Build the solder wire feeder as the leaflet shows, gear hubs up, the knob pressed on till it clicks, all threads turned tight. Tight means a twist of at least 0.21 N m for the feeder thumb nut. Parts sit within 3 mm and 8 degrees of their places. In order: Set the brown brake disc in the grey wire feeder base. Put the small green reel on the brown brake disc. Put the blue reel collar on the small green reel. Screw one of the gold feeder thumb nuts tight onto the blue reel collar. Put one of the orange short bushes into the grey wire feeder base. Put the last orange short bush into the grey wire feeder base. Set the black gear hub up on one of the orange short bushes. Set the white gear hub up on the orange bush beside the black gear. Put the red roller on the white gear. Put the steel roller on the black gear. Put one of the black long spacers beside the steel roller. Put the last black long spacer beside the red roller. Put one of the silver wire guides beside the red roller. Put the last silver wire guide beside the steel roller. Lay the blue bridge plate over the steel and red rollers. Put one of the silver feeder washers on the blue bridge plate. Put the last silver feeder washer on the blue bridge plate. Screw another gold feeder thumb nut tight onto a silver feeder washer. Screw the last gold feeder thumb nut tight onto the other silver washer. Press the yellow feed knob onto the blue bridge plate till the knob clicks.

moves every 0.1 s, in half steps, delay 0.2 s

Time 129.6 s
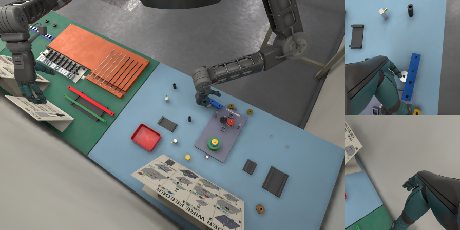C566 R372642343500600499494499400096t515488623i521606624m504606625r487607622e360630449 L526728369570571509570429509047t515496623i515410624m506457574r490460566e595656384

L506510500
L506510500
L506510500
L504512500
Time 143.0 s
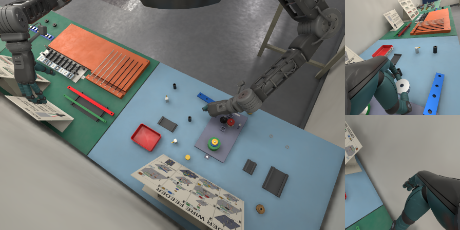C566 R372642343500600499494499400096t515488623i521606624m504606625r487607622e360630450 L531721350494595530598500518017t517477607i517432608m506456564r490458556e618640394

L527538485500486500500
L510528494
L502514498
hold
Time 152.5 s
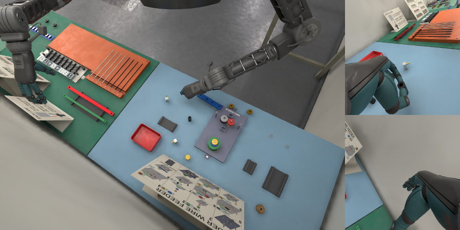C566 R372642343500600499494499400096t515488623i521606624m504606625r487607622e360630450 L503725376491595529596500529004t518468606i519440608m506457564r490459557e610651398

L584472424
L582474426
L573482431
L563492443
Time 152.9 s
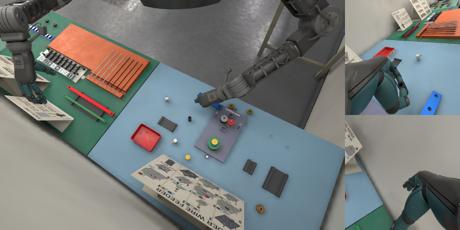C566 R372642343500600499494499400096t515488623i521606624m504606625r487607622e360630450 L519719360491595529596500530005t518468606i519440608m506456563r490458556e618641396

L544508460
L527518475
L513514489
hold
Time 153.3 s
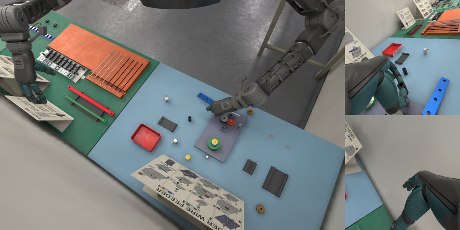C566 R372642343500600499494499400096t515488623i521606624m504606625r487607622e360630450 L529720351491595530596500529005t518468606i519440608m506456563r490458556e619639395

L500500500
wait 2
L500502500498500502500
L502504502496500506500
L504508502496500506500
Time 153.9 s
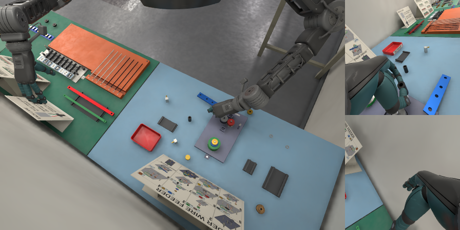C566 R372642343500600499494499400096t515488623i521606624m504606625r487607622e360630450 L530721351491595530596500529005t518468606i519440608m506456563r490458556e619639395

L502510500
L500512500
L498512500
L500514502
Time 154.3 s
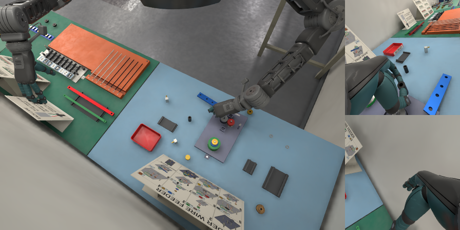C566 R372642343500600499494499400096t515488623i521606624m504606625r487607622e360630450 L530722350488595527595504529005t518468606i519440608m506456563r490458556e619639396

L500512500
L500512500t501492496i501511494m500499499r500499500
L500512500
L500512500
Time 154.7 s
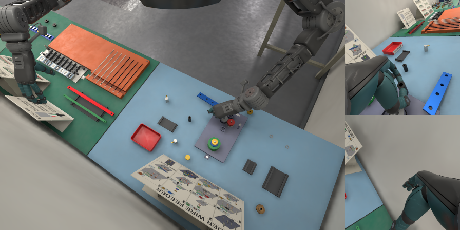C566 R372642343500600499494499400096t515488623i521606624m504606625r487607622e360630450 L530725351488595527595504529005t518468606i519440608m506456563r490458556e618641397

L500512500
L500512500e498500496
L500512500
L500512500
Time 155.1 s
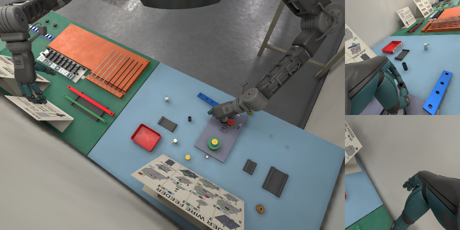C566 R372642343500600499494499400096t515488623i521606624m504606625r487607622e360630450 L530727351488595527595504529005t519468607i518440608m506455562r490457556e618642396

L500514502
L500512500
L500512500
L500512500
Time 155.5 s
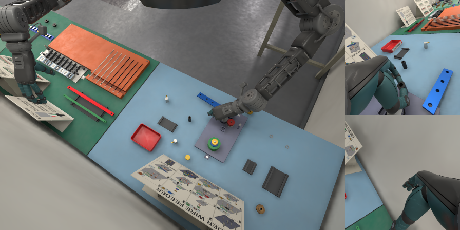C566 R372642343500600499494499400096t515488623i521606624m504606625r487607622e360630450 L530730351488595527595504529005t519468607i518440608m506455562r490457556e617643396

L500512500
L500512500
L500512500
L500512500
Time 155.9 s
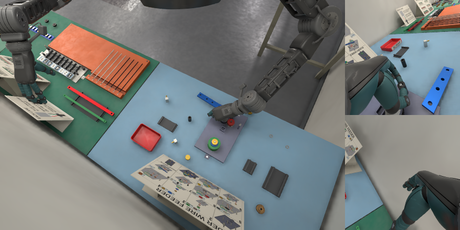C566 R372642343500600499494499400096t515488623i521606624m504606625r487607622e360630450 L530732351488595527595504529005t519468607i518441608m506455562r490457556e616644396

L500512500
L500514500
L500512500
L500512500
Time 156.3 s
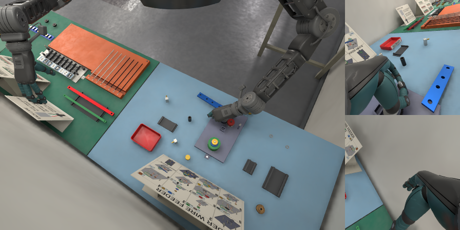C566 R372642343500600499494499400096t515488623i521606624m504606625r487607622e360630450 L530735351488595527595504529005t519468607i518441608m506455562r490457556e615645396

L500512500
L500514502
L500512500
L500508500
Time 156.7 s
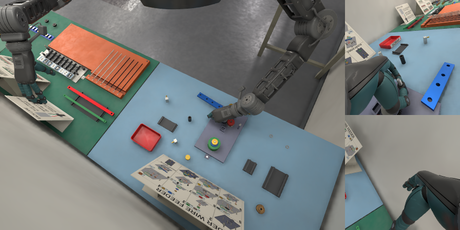C566 R372642343500600499494499400096t515488623i521606624m504606625r487607622e360630450 L530737351488595527595504529005t519468607i518441608m506455562r490457556e614646396

hold
hold
Lt499495498i501507497
L500502502t500499500i500501500
Lt500502500i500498500
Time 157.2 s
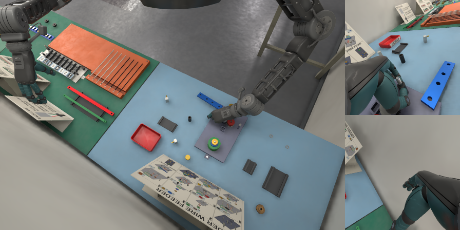C566 R372642343500600499494499400096t515488623i521606624m504606625r487607622e360630450 L530738351488595527595504529005t519468606i518440608m506455562r490457556e613647396

L500498502t500504500i499496500
L500476500t500507500i499491499m500501502r500501502
L498448500500502500500t499507501m500501505r500501505
L486424497500510500500t498503500m500500506r500501505
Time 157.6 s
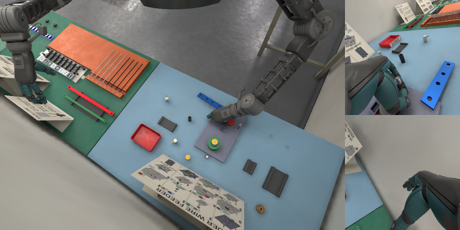C566 R372642343500600499494499400096t515488623i521606624m504606625r487607622e360630450 L530738351488595527595504529010t519471607i518437608m506455562r490457556e614646396

L468420496500520500500i500499500m500500506r500501505
L432450495502530498500m500500506r500501505
L406488493502536496500m500501505r500501504e433534435
L390518495502538496500r500501503e405546427
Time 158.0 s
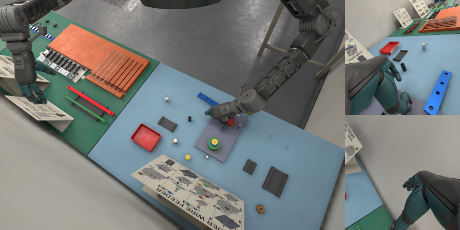C566 R372642343500600499494499400096t515488623i521606624m504606625r487607622e360630449 L526724350491596528598504521017t517475607i517431607m506456570r490458562e614643392

L394530491502538498500e395544433
L408538494502536498500m500500501
L424542496500532498500
L450540498500524498500
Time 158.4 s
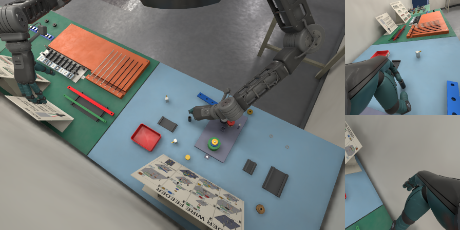C566 R372642343500600499494499400096t515488623i521606624m504606625r487607622e360630450 L506727349500595531600502494016t517475607i517431607m506456574r490460566e594652379

L472536499500518498500
L488520499
L496508500
hold
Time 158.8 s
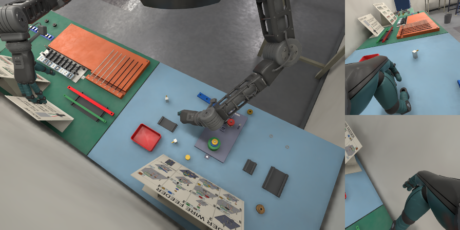C566 R372642343500600499494499400096t515488623i521606624m504606625r487607622e360630450 L496735349507595531597500478016t517475607i517431607m506456574r490460566e582656374

hold
hold
L500502500
L502506500
L502510498
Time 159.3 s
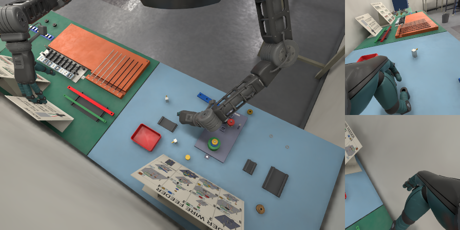C566 R372642343500600499494499400096t515488623i521606624m504606625r487607622e360630450 L496735349507595531598500478016t517475607i517431607m506456574r490460566e582656375

L502512498
L500512500
L500512502
L500512500
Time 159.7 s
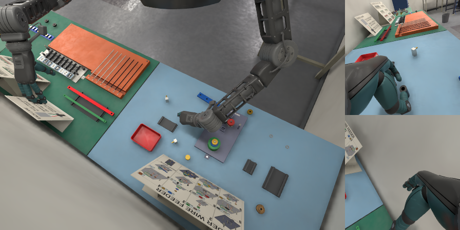C566 R372642343500600499494499400096t515488623i521606624m504606625r487607622e360630450 L497737349507595531598500478016t517475607i517431607m506456574r490460566e581656375

L500512500
L498510500
L500512500
hold
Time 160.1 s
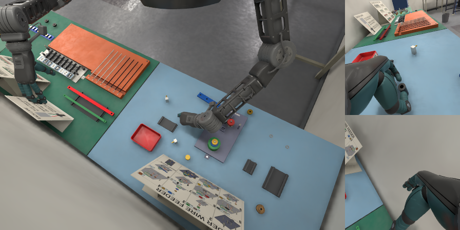C566 R372642343500600499494499400096t515488623i521606624m504606625r487607622e360630450 L496740349507595531598500478016t517475607i517431607m506456574r490460566e580657375

hold
hold
Lt500495500i500505501
hold
Lt501496500i501505500
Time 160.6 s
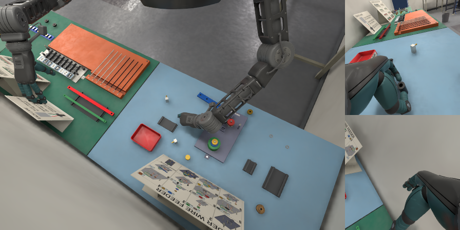C566 R372642343500600499494499400096t515488623i521606624m504606625r487607622e360630450 L496741349507595531598500478015t517474607i517432608m506456574r490460566e579657375

Lt501498500i501506500
Li501506500
Lt500498500i501505500
Lt500501499i500501499
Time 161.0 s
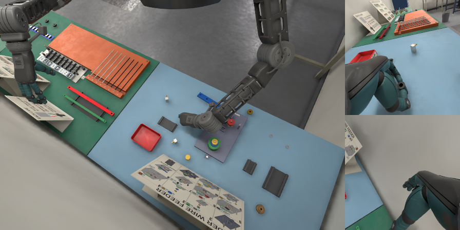C566 R372642343500600499494499400096t515488623i521606624m504606625r487607622e360630450 L496741349507595531598500478007t518470607i518439609m506456574r490460566e579657375

Lt500497498i500504497m500500498r500500499
Lt500493496i501507495m500500497r500500497
Lt501491496i502508496m500500497
L502494498t500492497i502510496m500500497r500500497
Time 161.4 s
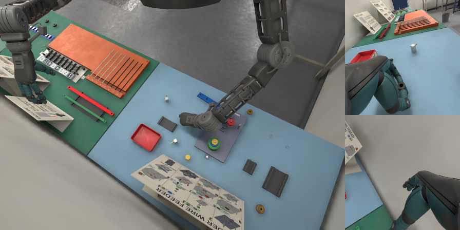C566 R372642343500600499494499400096t515488623i521606624m504606625r487607622e360630450 L497741349507595531598500478006t518469606i518441608m506456573r490460565e579657375

L510476496500498500500t500492496m500500497r500500497
L526460493500494500500i501510495m500500497
L555450487500488500500m500500497r500500497
L579450482500486500500e579466514
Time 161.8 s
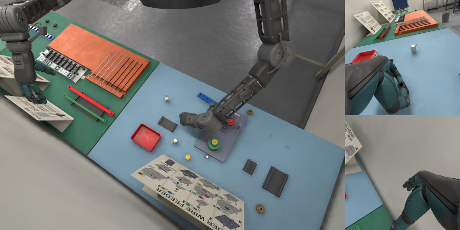C566 R372642343500600499494499400096t515488623i521606624m504606625r487607622e360630450 L498738348506595531598500479005t519468606i519441609m506456569r490460561e583656376

L595454479500484500500m500500497r500499497e583462518
L597458475500484500500
L599460477500484500500m500500497r500499498
L599462477502486500500
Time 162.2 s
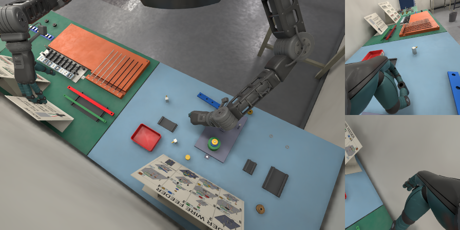C566 R372642343500600499494499400096t515488623i521606624m504606625r487607622e360630450 L513728344503595530599500489005t519468606i518441609m506456566r490459558e599649379

L601464477502486500500
L601468477502484500500m500499499r500499499
L599472477500484500500
L595480479500486500500
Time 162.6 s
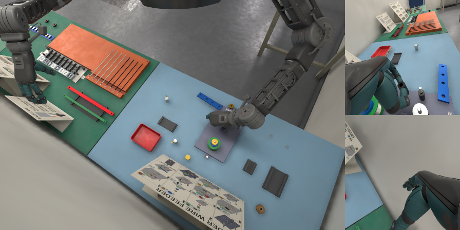C566 R372642343500600499494499400096t515488623i521606624m504606625r487607622e360630450 L536720339499595531600500501005t519468606i518441609m506456563r490458556e612641386

L583492480500488500500e531470518
L567504485500490500500
L543516488500492500500
L522522495
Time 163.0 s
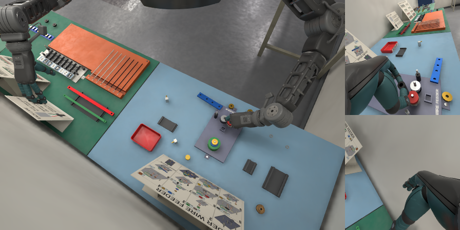C566 R372642343500600499494499400096t515488623i521606624m504606625r487607622e360630450 L551717335497595531600500509005t519468606i518441609m506455563r490457556e619635390

L506516498500498500500
hold
hold
hold
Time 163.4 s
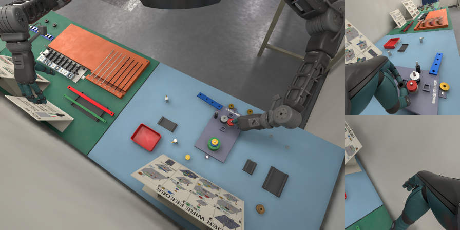C566 R372642343500600499494499400096t515488623i521606624m504606625r487607622e360630449 L556721334496595531599501512005t519468606i518441609m506455563r490457556e618636390

L500500500
L502502498494500502500
L504504498488500507500
L504508500490500508500
L502512500
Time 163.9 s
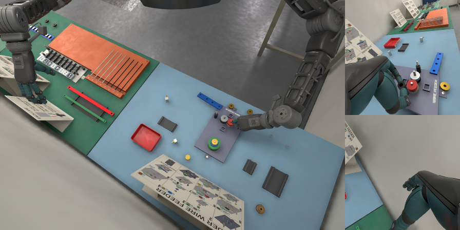C566 R372642343500600499494499400096t515488623i521606624m504606625r487607622e360630449 L556721334495596528599502512005t519468606i518441609m506455563r490457556e619636391

L498512498
L498512500t498492496i502511494r500499500
L500514502
L500514500
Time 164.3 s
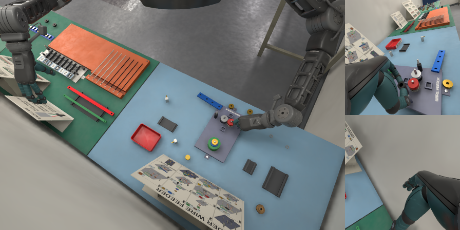C566 R372642343500600499494499400096t515488623i521606624m504606625r487607622e360630449 L556723333492596525599505512005t519468606i518441609m506455563r490457556e619637392

L500512500
L500512500
L500512500
L500512500
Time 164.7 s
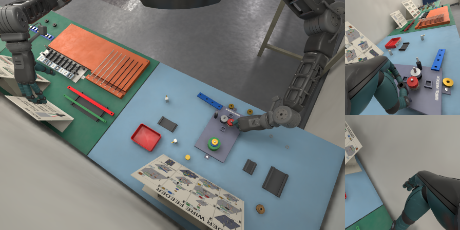C566 R372642343500600499494499400096t515488623i521606624m504606625r487607622e360630449 L556726334492596525599505512005t518468607i518441609m506455563r490456556e618638392

L500512500
L500512500
L500512500
L500512500
